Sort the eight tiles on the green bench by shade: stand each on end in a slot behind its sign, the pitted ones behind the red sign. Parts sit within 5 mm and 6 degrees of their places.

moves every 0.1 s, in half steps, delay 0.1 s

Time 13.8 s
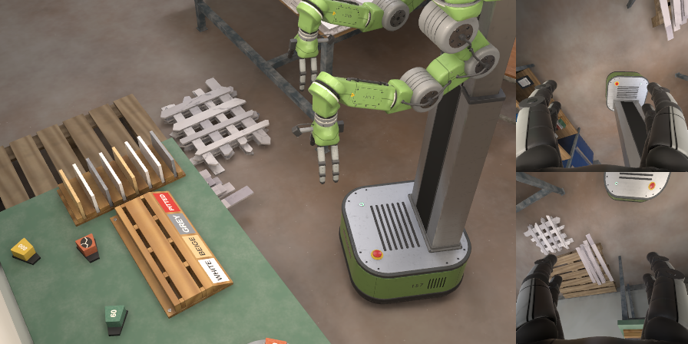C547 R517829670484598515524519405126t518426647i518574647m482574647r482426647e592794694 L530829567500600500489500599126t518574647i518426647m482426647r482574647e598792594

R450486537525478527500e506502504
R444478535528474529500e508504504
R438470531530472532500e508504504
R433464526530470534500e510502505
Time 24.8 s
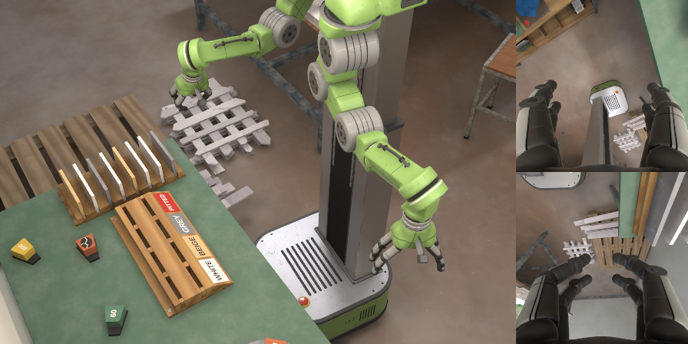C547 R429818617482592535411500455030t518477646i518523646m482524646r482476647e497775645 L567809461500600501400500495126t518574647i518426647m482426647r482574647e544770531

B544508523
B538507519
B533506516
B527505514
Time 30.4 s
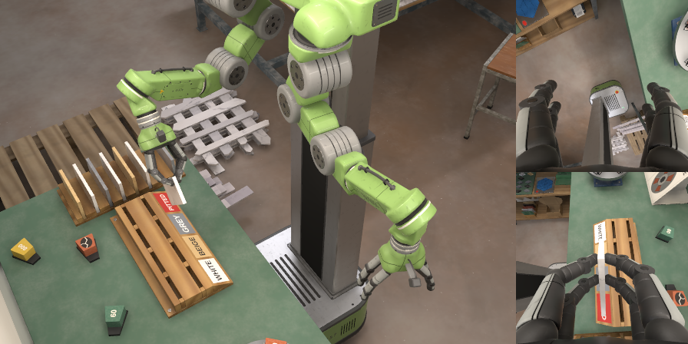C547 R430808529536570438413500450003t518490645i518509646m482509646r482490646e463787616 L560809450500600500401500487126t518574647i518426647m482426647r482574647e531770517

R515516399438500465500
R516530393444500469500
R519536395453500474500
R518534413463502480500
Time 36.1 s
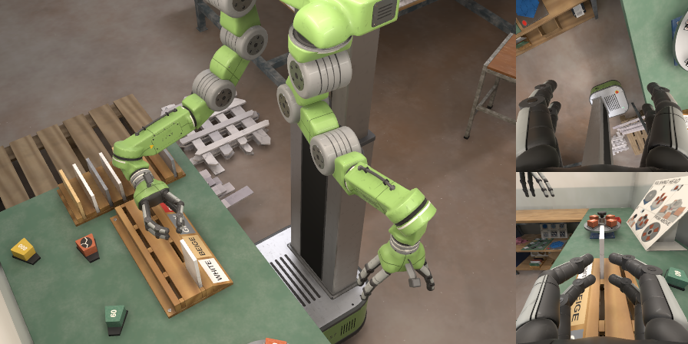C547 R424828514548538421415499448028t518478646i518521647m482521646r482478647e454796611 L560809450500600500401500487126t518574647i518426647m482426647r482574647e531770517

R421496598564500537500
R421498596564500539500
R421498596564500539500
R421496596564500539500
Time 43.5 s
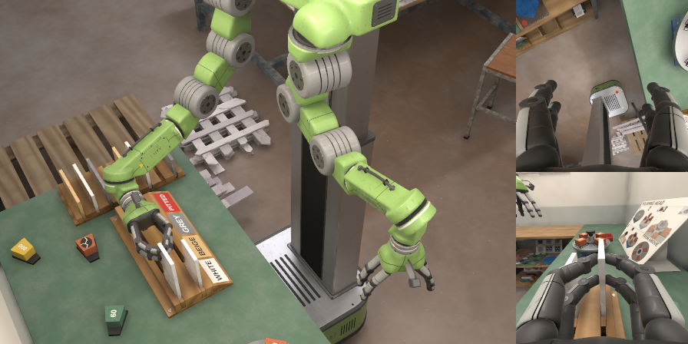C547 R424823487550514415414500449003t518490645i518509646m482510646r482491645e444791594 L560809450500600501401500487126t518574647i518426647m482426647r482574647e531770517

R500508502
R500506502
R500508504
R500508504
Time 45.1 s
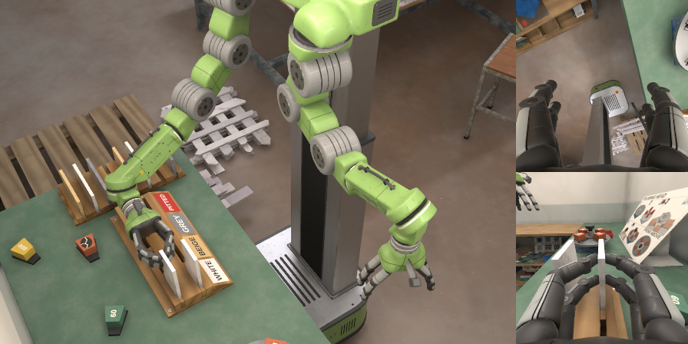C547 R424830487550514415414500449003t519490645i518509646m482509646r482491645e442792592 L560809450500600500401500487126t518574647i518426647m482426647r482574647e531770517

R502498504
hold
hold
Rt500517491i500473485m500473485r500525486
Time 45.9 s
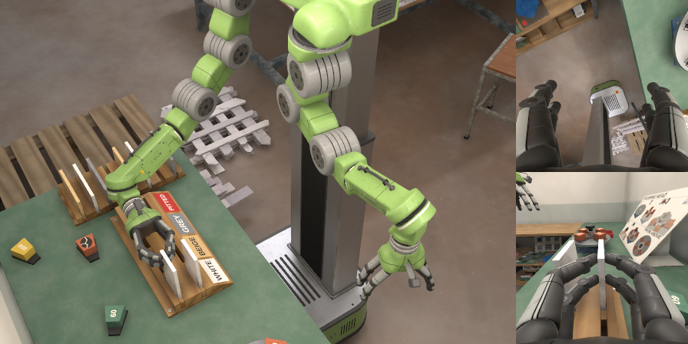C547 R424829487550514415414499449007t518488646i518511647m482512646r482488646e442792593 L560809450500600501401500487126t518574647i518426647m482426647r482574647e531770517

R482492535502500500500t500498500i500502500m500502500r500499500
R473492559510500505500t500494500i500507500m500506500r500494500
R462490582523500513500t500489500i500512500m500511500r500489500
R455490602539500524500i500510500
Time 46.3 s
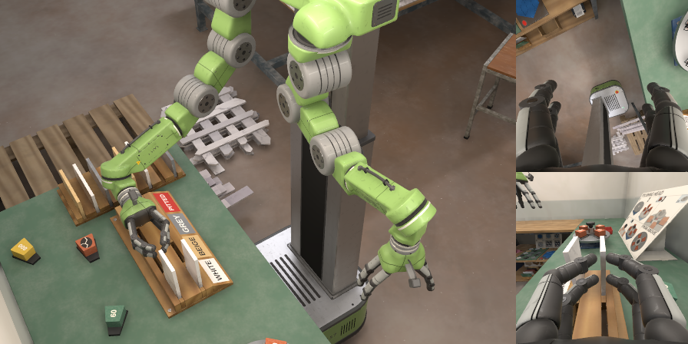C547 R418828499549524416414500450019t518482646i518517647m482517646r482484646e444792600 L560809450500600501401500487126t518574647i518426647m482426647r482574647e531770517

R454494615552498531500t500494501
R454498617560498535500
R456500616562498537500
R460500618562498537500
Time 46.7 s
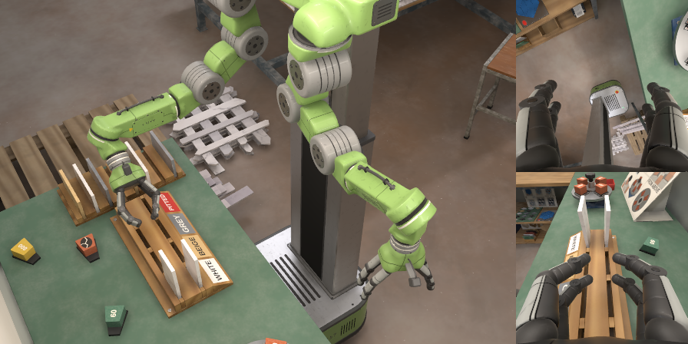C547 R408828525537566435414499449031t518476647i518523647m482523646r482477646e449788608 L560809450500600500401500487126t518574647i518426647m482426647r482574647e531770517

R462500620564500537500
R462500622564500537500
R464500618564498535500
R466502610562498535500
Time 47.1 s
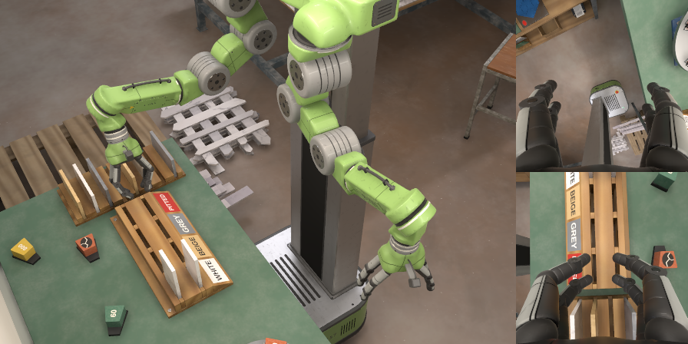C547 R399829551515595473414499449031t518476647i518523647m482523646r482477646e453783610 L560809450500600500401500487126t518574647i518426647m482426647r482574647e531770517

R467504596556498533500
R474508575545498526500r500499500
R481510555535500518500
R488510535523500511500
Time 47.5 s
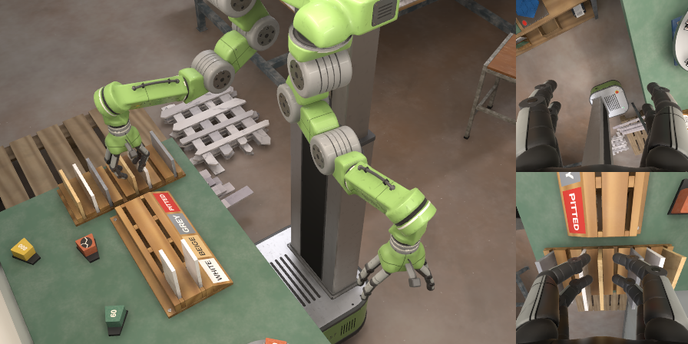C547 R392831569496600506414500449031t518476647i518523647m482523646r482476646e455783611 L560809450500600500401500487126t518574647i518426647m482426647r482574647e531770517

R493508520512500507500
R497506510
R500504506
R500502504
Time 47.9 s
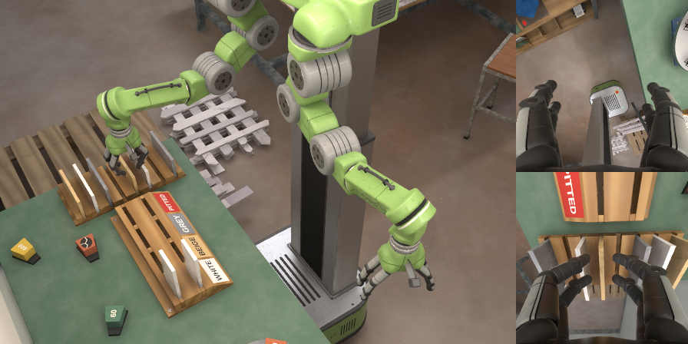C547 R391832571493599511414500449031t518476647i518523647m482523646r482476646e456784611 L560809450500600500401500487126t518574647i518426647m482426647r482574647e531770517

hold
hold
R500510504502498500500t500503500i500497500m500498500r500502500
R500520506t500505500i500495500m500496500r500504500
R500524506t500505500
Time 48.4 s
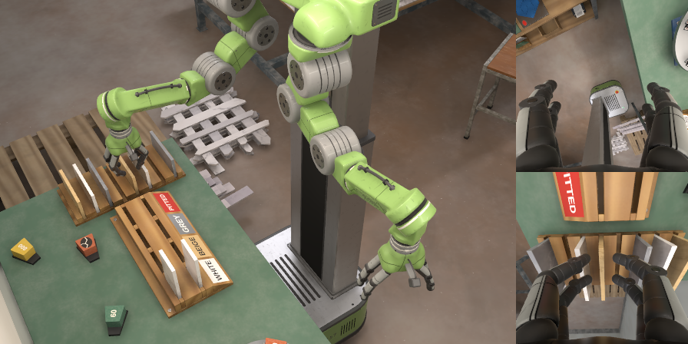C547 R391834572493599513415501448029t518478647i518522647m482523646r482477646e456785611 L560809450500600500401500487126t518574647i518426647m482426647r482574647e531770517

R498524506t500505500i500495500m500496500r500504500
R498526506t500505500i500495500m500496500r500504500
R500526506t500505500i500495500m500496500e502518502
R500520504t500505500i500495500m500496500r500504500
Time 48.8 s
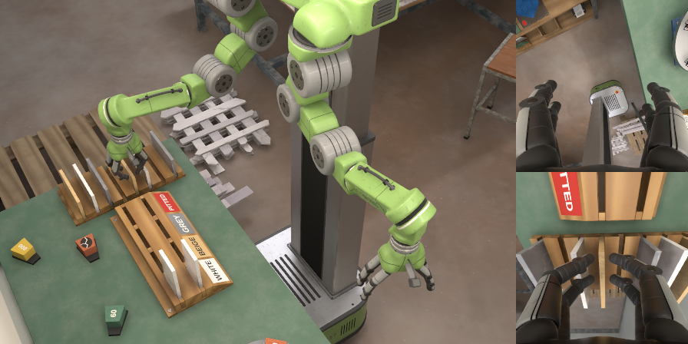C547 R391840573493599512415501448016t518484647i518516647m482518646r482482646e456788611 L560809450500600500401500487126t518574647i518426647m482426647r482574647e531770517

R500516504t500505500i500495500m500496500r500504500
R500510504t500505500i500495500m500496500
R500506502t500505500i500495500m500496500r500504500
R500502502t500500499i500500499m500496501r500504501
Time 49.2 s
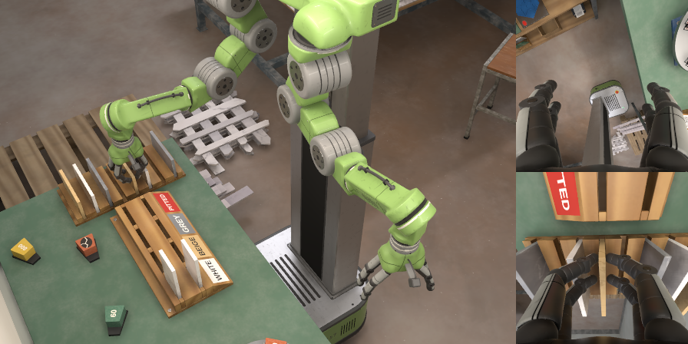C547 R390843573493599512415500448007t518489647i518512647m482513646r482486646e456789611 L560809450500600500401500487126t518574647i518426647m482426647r482574647e531770517

Rt500500499i500500499m500496500
Rm500501500r500504500
Rr500506500
Rt500506498i500491497m500489496r500509496
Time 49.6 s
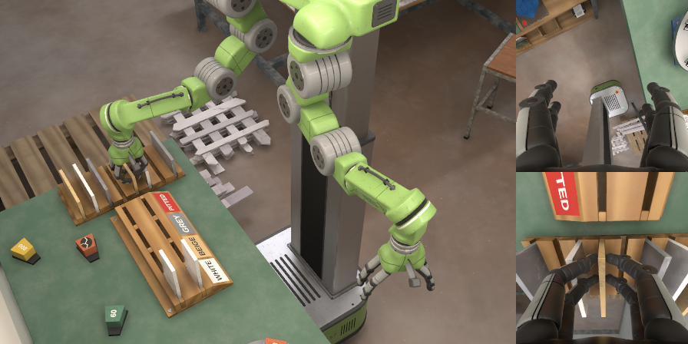C547 R390843573493599512415500448008t518489647i518513646m482512647r482489647e456790611 L560809450500600500401500487126t518574647i518426647m482426647r482574647e531770517

Rt500515493i500478489m500475488r500522488
R500496502t500523487i500466480m500464479r500533478
R500478502t500524486i500466479m500465478r500535477
R500458500
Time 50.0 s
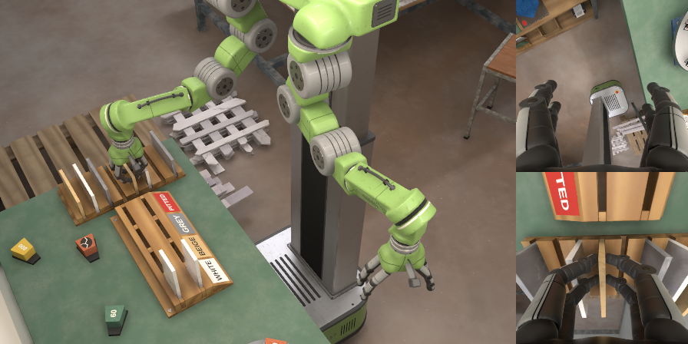C547 R390843573493599512415501448003t518491646i518510646m482510646r482491646e456789611 L560809450500600500401500487126t518574647i518426647m482426647r482574647e531770517

R501438488494500498500
R505424472484498493500
R509416445469498482500
R516412421456498472500
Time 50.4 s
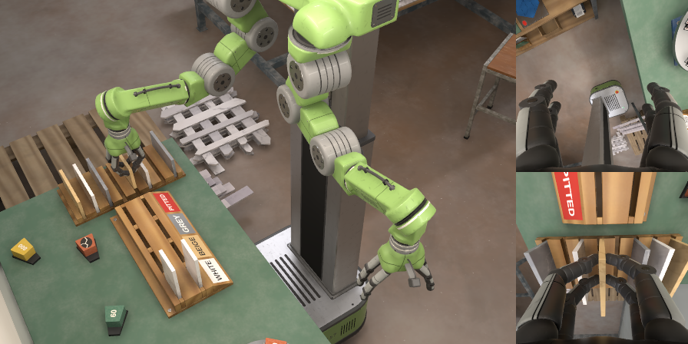C547 R391829568497600503415499447003t519491645i518510646m482510646r482491646e453781610 L560809450500600500401500487126t518574647i518426647m482426647r482574647e531770517

R527414412446498467500
R540420414440498463500e478474499
R552430423438500461500e490498507
R562444431438500459500e505512514 Le500498500
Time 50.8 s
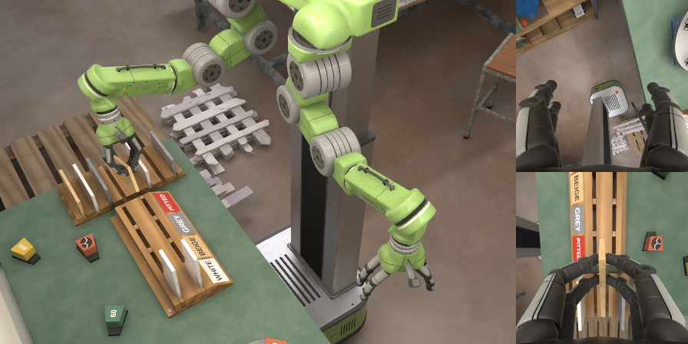C547 R399812547522591463416498446003t519491645i518510646m482510646r482491646e449775610 L560809450500600501401500487126t518574647i518426647m482426647r482574647e531771517

R573470432438500457500
R576496428438502457500
R572526424440502459500
R564546421440502463500
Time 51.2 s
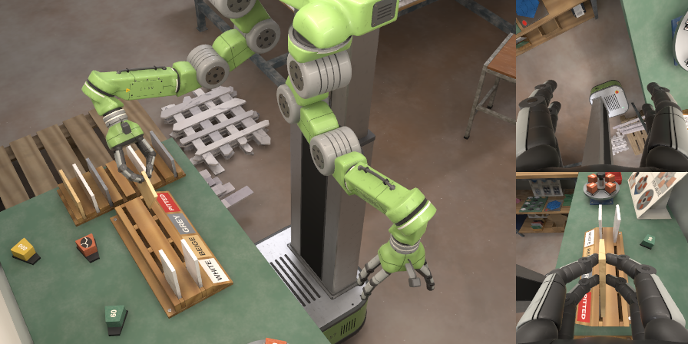C547 R415807531544555429415500447003t518491645i518510646m482510646r482491646e454783613 L560809450500600500401500487126t518574647i518426647m482426647r482574647e531770517

R548554429448502469500
R531548446461502478500
R518534467475502485500
R509518484485502491500
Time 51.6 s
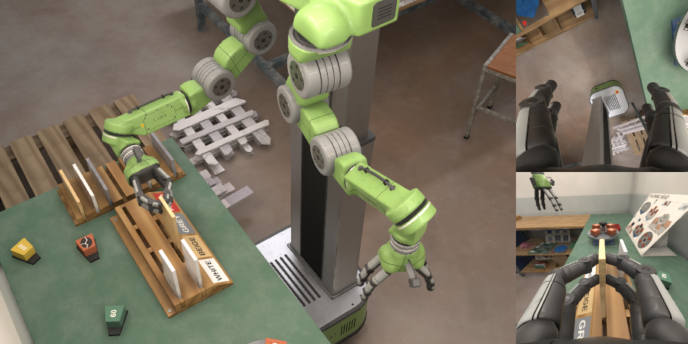C547 R424817516552519417415500447003t518491645i518510646m482510646r482491646e454792611 L560809450500600500401500487126t518574647i518426647m482426647r482574647e531770517

R506508496492502496500
R504504502
hold
hold
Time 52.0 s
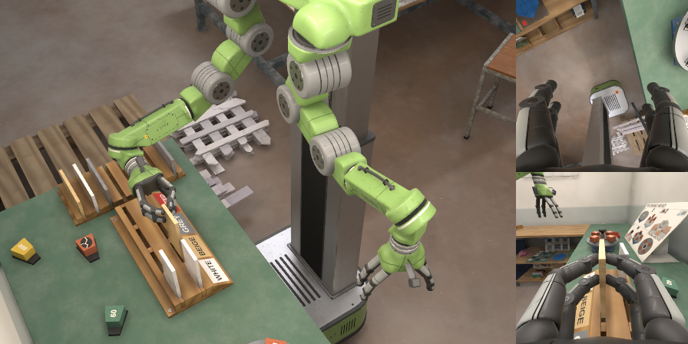C547 R425819514552514416415500448003t518491645i518510646m482510646r482491646e454792611 L560809450500600500401500487126t518574647i518426647m482426647r482574647e531770517

hold
R500500502
R500502506498500500500
R502502508
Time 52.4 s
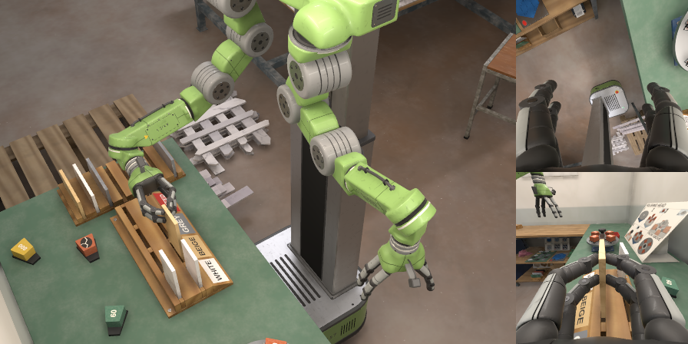C547 R425819514552514416415500448003t518491645i518510646m482510646r482491646e454793611 L560809450500600501401500487126t518574647i518426647m482426647r482574647e531770517

R502504506498502500500
R500506504
R500508504498500500500
R500506504
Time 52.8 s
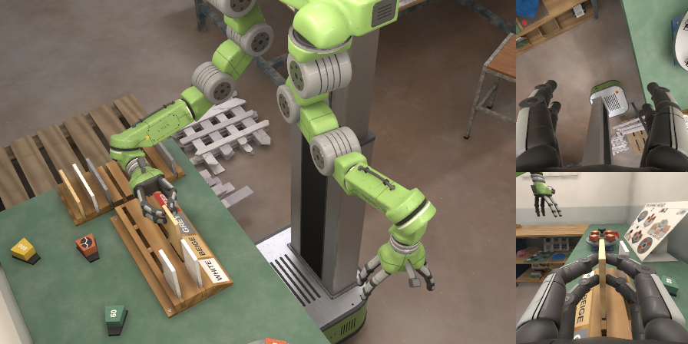C547 R425821515551514415414499448003t518491645i518510646m482510646r482491646e454793611 L560809450500600500401500487126t518574647i518426647m482426647r482574647e531770517

R500508504
R500508504
R502508502
R502508502
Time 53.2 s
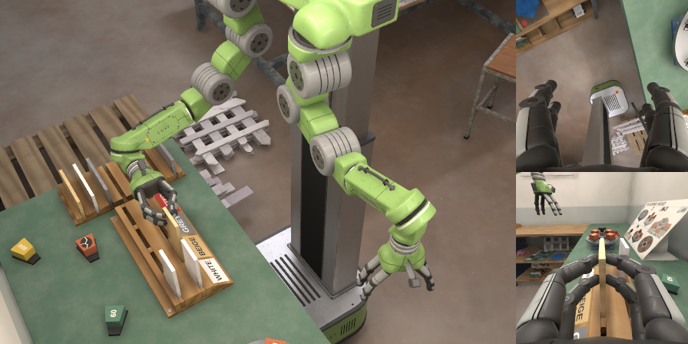C547 R425823515551513415414499448003t518491645i518510646m482510646r482491646e454794611 L560809450500600501401500487126t518574647i518426647m482426647r482574647e531770517

R502508504
R500508504
R500508504m500465478r500533479
R500508502
